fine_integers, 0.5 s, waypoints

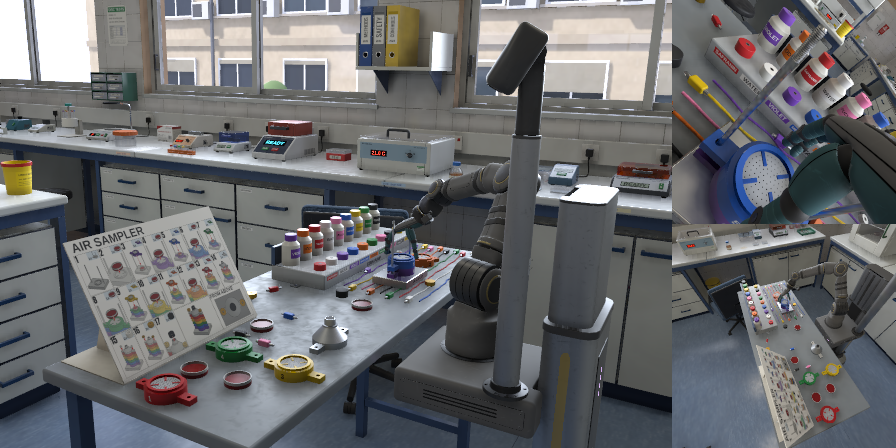R 387 -300 85, 0 5 -100, 100 1 0, 80, tips 14 -8 104, 18 86 105, 3 83 105. Base. Camera -358 1344 606, 49 -84 -24, -86 -51 1
38729,-29983,8474,-21872,-22031,-639,8003,1365,-822,10382,1781,8554,10532,285,8328,10532,0,0,0

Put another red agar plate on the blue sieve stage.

38538,-25031,16728,-24438,-19230,-399,8060,1260,-1042,10360,1776,8843,10438,286,8961,10529,2,-7,0
